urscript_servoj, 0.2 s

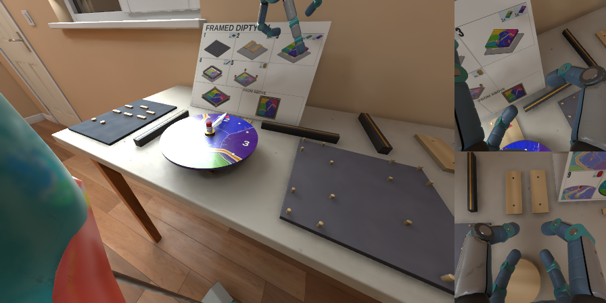R joints 46 46 -28 110 -136 87 -9, 560 -239 1045, 62 13 -78, -38 -82 -44, 40, tips 0 -27 123, 27 0 123, 0 27 123, -27 0 123. L joints 70 67 -57 115 -122 67 12, 562 241 1106, 69 -14 -71, 36 -78 50, 50, tips 0 32 112, 96 0 109, 0 -32 112, -96 0 109. Torso joints 494. Base. Head 42 39. Camera 140 57 1099, 58 52 -63, 67 -74 0
servoj([0.8035, 0.8008, -0.4933, 1.9272, -2.3681, 1.5153, -0.1557]) # right
rq_move(174) # right
set_thumb([0.000, -0.027, 0.123]) # right
set_index([0.027, 0.000, 0.123]) # right
set_middle([0.000, 0.027, 0.123]) # right
set_ring([-0.027, 0.000, 0.123]) # right
servoj([1.2239, 1.1768, -1.0012, 1.9987, -2.1361, 1.1757, 0.2027]) # left
rq_move(154) # left
set_thumb([0.000, 0.032, 0.112]) # left
set_index([0.096, 0.000, 0.109]) # left
set_middle([0.000, -0.032, 0.112]) # left
set_ring([-0.096, 0.000, 0.109]) # left
set_torso([0.494])
set_base([0.000, 0.000, 0.0000])
set_head([0.7324, 0.6797])

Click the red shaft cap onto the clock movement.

halt
